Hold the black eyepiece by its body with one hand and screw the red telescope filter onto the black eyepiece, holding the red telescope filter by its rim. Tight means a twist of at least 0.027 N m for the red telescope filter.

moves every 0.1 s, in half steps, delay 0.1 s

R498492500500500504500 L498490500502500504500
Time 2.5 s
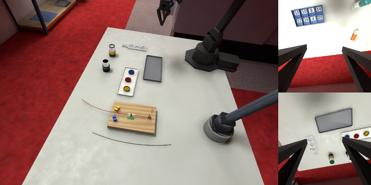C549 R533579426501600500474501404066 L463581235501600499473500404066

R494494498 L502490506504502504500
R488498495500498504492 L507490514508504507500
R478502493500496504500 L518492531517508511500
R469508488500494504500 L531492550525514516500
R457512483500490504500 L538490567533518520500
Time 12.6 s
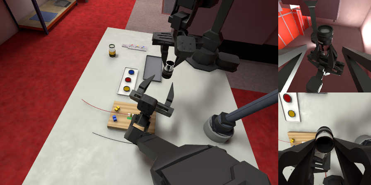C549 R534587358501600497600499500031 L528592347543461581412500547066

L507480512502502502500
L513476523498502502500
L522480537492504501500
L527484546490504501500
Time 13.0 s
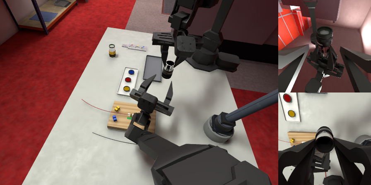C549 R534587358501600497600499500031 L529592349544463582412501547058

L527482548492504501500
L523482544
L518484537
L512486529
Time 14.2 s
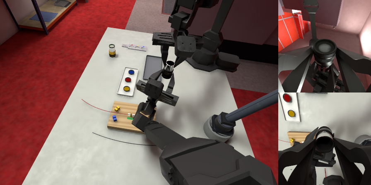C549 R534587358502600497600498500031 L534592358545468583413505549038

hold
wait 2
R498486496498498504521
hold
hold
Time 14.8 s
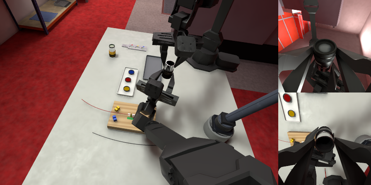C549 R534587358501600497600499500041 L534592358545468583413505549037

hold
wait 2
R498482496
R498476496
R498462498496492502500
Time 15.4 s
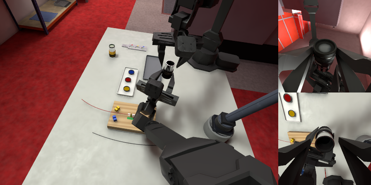C549 R534587358501600497600499500052 L534592358545468583413505549037

R496446500498480504500
R488436507496468504500
R473438518496464504500
R450452535496462504500
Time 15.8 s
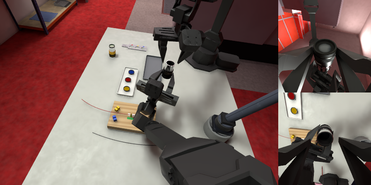C549 R533582358501600496599499510052 L534592358545468583413505549037

R424470553498464502500
R414496563498466502494
R414526563498466502500
R422556555498466504500
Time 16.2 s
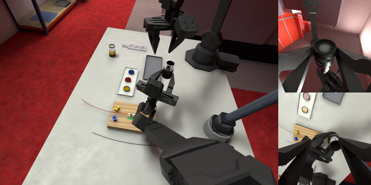C549 R524578364502600496594500533051 L534592358545468583413505549037

R435582546498464504500
R443600540498462504500
R447606539498462504500
R450608537498462504500
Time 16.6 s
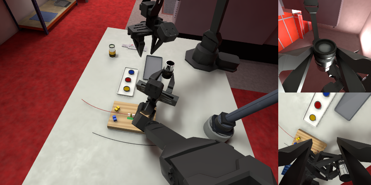C549 R513590373502600496585501553046 L534592358545468583413505549037

R452606535498464502500
R452606533498462502500
R454608531498462504500
R456604529498462504500
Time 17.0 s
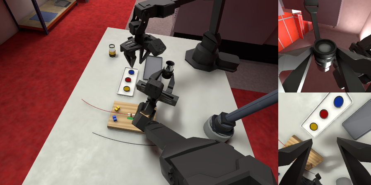C549 R505608379502600496571501571046 L534592358545468583413505549037

R462596526498464504500
R471576518500462504500
R479554511500462504500
R488532505498468504500
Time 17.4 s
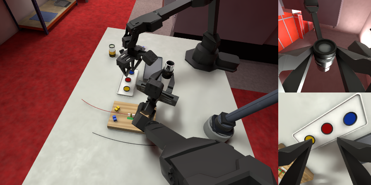C549 R499625383502600496553502585046 L534592358545468583413505549037

R492512501498480504500
R494502502
hold
hold
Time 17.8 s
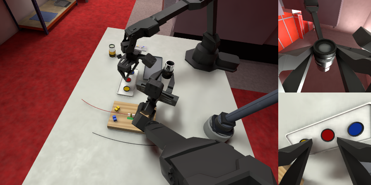C549 R498629384501600496539503592046 L534592358545468583413505549037

R494498504502492502496
R492504505506484502500
R493514510510476501500
R495520508510474501500
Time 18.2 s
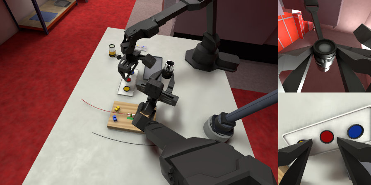C549 R498631385502600498535501594046 L534592358545468583413505549037

R496516502506472500500
R496510498502474502500
R494502496500480504500
hold
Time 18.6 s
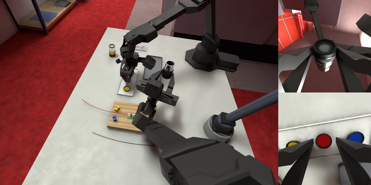C549 R498635386503600503520497598042 L534592358545468583413505549037

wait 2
R498492494498500502500
R499488492498492500500
R499488492496456500500
R498488494496420500500
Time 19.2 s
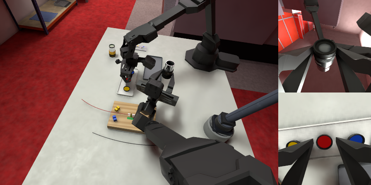C549 R497635386502600502517497598042 L534592358545468583413505549037

R496488494496424500500
hold
R494488494498486502500
R494488494
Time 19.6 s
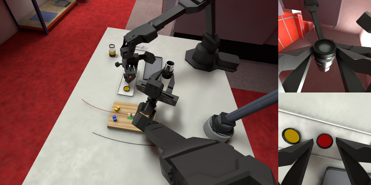C549 R498635386503600502479498598042 L534592358545468583413505549037

R494488494498498504460
R494488494498500504460
R494488494498500504460
hold
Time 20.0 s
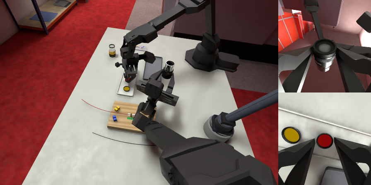C549 R498635386503600502478498598031 L534592358545468583413505549037

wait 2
R495468492
R497446488498498506500
R499414486495498508500
R501382480
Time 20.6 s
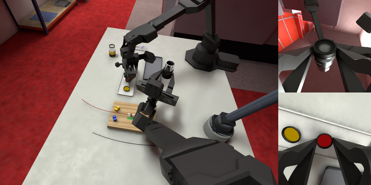C549 R498635386504600503478498598030 L534592358545468583413505549037

R506354476
R512342475495498510500
R522340473495496510500
R526338474
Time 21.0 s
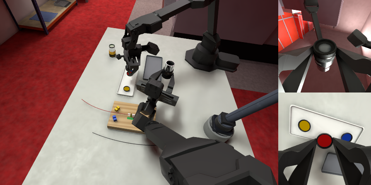C549 R500621384504600503477498597030 L534592358545468583413505549037

R530336474495496510500
R532334476495496508500
R534336476495496508500
R536340474495494508500
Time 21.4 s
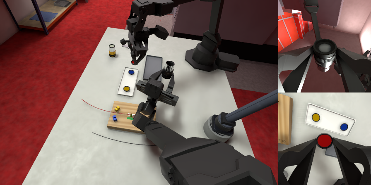C549 R505600380503600503475498597030 L534593358545468583413505549037

R544352469495492508500
R559368462495490508500
R577396449495486508500
R594422438496480506500
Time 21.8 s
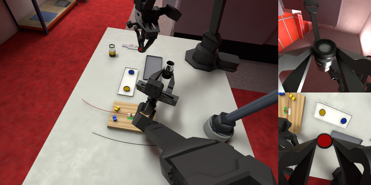C549 R511582375503600503472498596030 L534593358545468583413505549037

R601442432496478506500
R599456432496478506500
R584474445496482506500
R567488460496488506500
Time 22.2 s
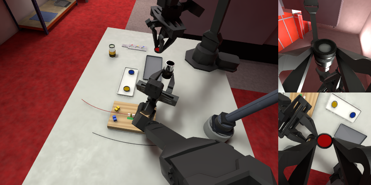C549 R525575364502600504461498592030 L534593358545468584413505549037

R542494477
R523494487
hold
hold
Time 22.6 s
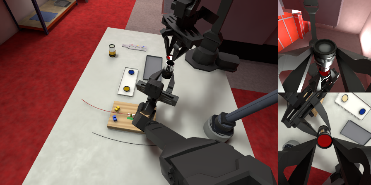C549 R533578358502600504456497590030 L534593358545468584413505549037

hold
hold
R508478505490494507500
R510482507486490507500
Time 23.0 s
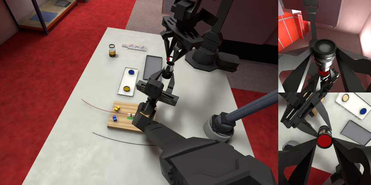C549 R533579358502600504456497590030 L534593358545468584413505549037

R512484507483486509500
R509486509483486509500
hold
hold
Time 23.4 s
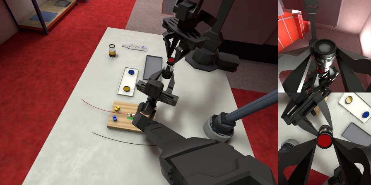C549 R535581359500600499450501586030 L534593358545468584413505549037

hold
hold
R500478504494494506500
R498482506495488508500
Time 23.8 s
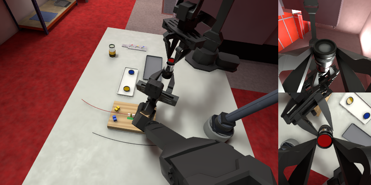C549 R535581359500600498449501586030 L534593358545468584413505549037

R496486506495482508500
R496488506495482508500
R498484506495482508500
R500480504496492506500
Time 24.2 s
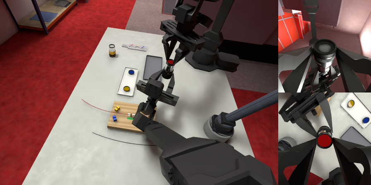C549 R534583359499600499441501580030 L534593358545468584413505549037

R500476504494534504500
R500476504494584504500
R500476504492622501500
R500476504492634501500
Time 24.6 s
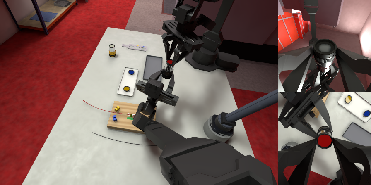C549 R534583359499600498463501593030 L534593358545469584413505549037

R500476504492638501500
R500476506492638501500
R500476506492638501500
R500476506492638501500
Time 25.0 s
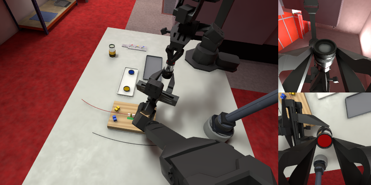C549 R534583359499600498543502590030 L535593358545469584413505549037

R499476508492638501500
R499476508492632501500
R498478506494606502500
R496482506494580502500
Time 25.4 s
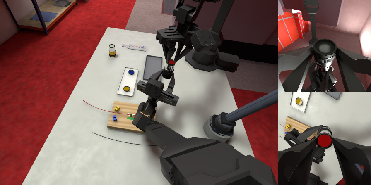C549 R534583359498600498595502531030 L535593358545469583413505549037

R494482506494582502500
R494482506494600502500
R496482506494618500500
R496484506494626500500
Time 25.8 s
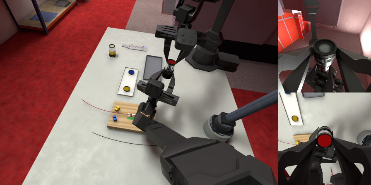C549 R534583359498600498598501479030 L535593358545469583413504549037

R496484506494626500500
R496484506494628502500
R496484504494626502500
R498484504494626502500
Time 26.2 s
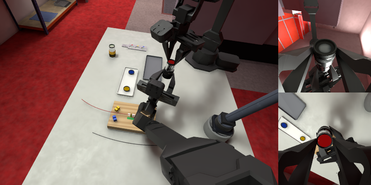C549 R534583359498600498556499417030 L535593358545469583413504549037

R498484504494624500500
R498484502494626500500
R498484502494626500500
R500484502494626500500
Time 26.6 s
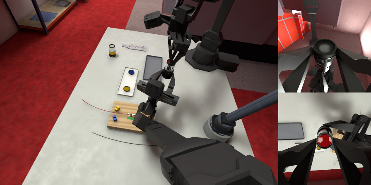C549 R534583359498600498484498401030 L535593358545469583413504549037

R500484500494624500500
R500482500494626500500
R500482500494624500500
R500482498494624500500
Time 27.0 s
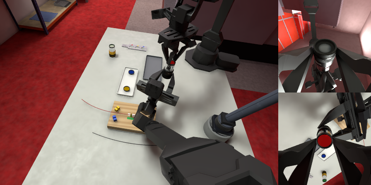C549 R534583359498600499420498439030 L535593358545469584413504549037

R500482498494624502500
R500482498494626502500
R498482498492626501500
R498482498492618501500
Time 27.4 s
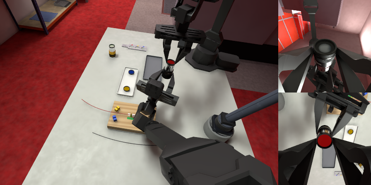C549 R534583360498600499401499510030 L534593358545468584413504548037

R498482498494584502500
R498482498
R498482498496514504500
hold
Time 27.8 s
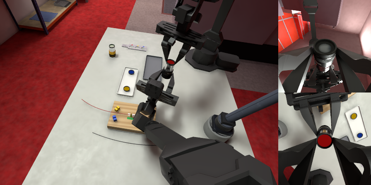C549 R534583359499600499415500553030 L534593358545468584413504548037

hold
R498482498496500504514
hold
hold
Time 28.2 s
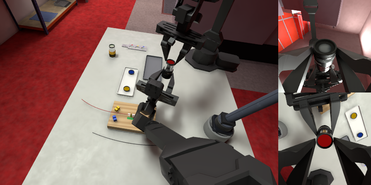C549 R534583359499600499415500553038 L534593358545468584413505549037

hold
R498482498496498504500
R498480500496486504500
R500478500496468506500
R500478502498432506500
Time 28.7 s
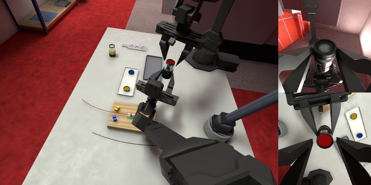C549 R534583359499600499413499550044 L534593358545468584413505549037

R500478502497402508500
R500480502499380508500
R500480500499374508500
R500480500499372508500
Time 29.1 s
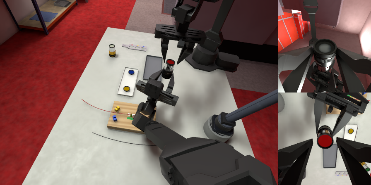C549 R534583359498600499400498494044 L534593358545468584413505549037

R502480500499372508500
R502480500499370508500
R502480500497372508500
R502478500498372506500
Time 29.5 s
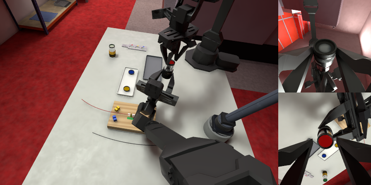C549 R534583359498600499433498426044 L534593358545468584413505549037

R502478500498370506500
R502476502499372508500
R502478502499372508500
R502478502499372508500
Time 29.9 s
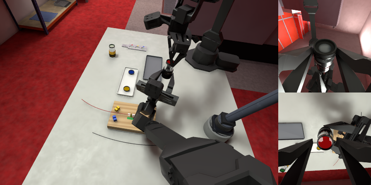C549 R534583359498600498504499400044 L534593358545468584413505549037

R502478502497372508500
R502478502497372508500
R502476502497372508500
R502474502497372508500
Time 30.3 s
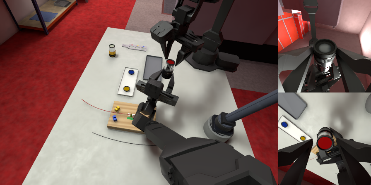C549 R534583359498600498573500431044 L534593358545468584413505549037

R502474502497372508500
R502474502497372508500
R502474502497372508500
R502474502497372508500
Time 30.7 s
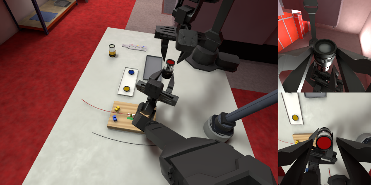C549 R534583359498600498600502502044 L534593358545469584413505549037

R500474502497372508500
R500474502498372506500
R500474504498372506500
R500476502499372508500
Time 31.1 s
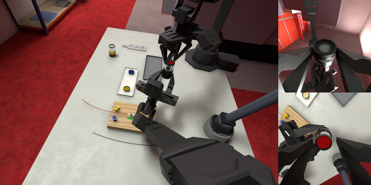C549 R534583359499600498569502572044 L534593358545469584413505549037

R500476502497372508500
R500476500497372508500
R500476500497378508500
R500476500498414506500
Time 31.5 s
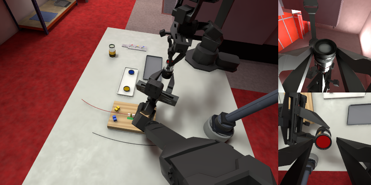C549 R534583359499600499499501600044 L534593358545469584413505549037

hold
hold
hold
R500478500496498506483
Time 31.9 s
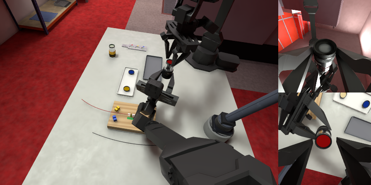C549 R534583360499600499472501596044 L534593358545469584413505549037

hold
hold
hold
R498478502496500504494
